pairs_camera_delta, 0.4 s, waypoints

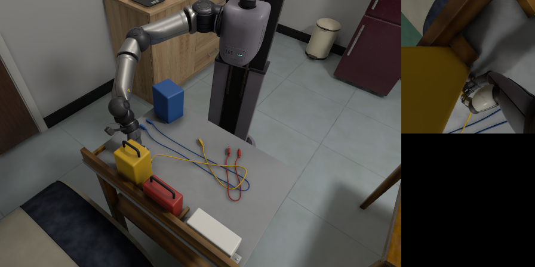R -180 91 921, 72 68 -17, -32 54 78, 3, tips 12 35 100, 20 52 106, 5 51 106, -8 34 56. Base. Camera 788, 7 -68 -73

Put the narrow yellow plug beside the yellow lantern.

position x=-4 y=+3 z=-7 rotation rx=-0.5 ry=+0.0 rz=-0.7 grip=-3 thumb thumb_x=+1 thumb_y=+5 thumb_z=-2 index index_x=-1 index_y=-4 index_z=-1 middle middle_x=+0 middle_y=-3 middle_z=-2 ring ring_x=+0 ring_y=+0 ring_z=+1 | base forward=+0 left=+0 turn_left=+0.0
